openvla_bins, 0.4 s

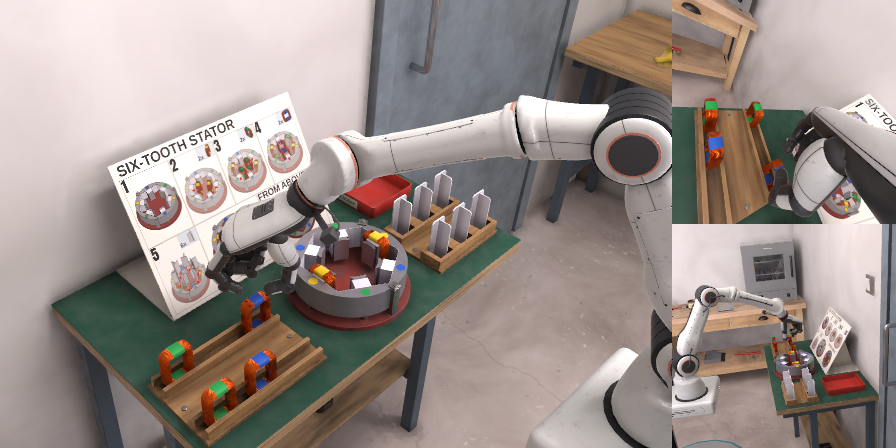R -140 117 1242, -6 79 60, -100 -5 -4, 16, tips 24 40 154, 24 94 157, 9 61 105, -14 57 94, -30 56 85. Base. Camera 961, 4 -79 -61

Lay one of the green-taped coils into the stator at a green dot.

102 140 110 125 162 156 31 128 128 128 128 128 128 128 128 128 128 128 128 128 128 128 128 128 128
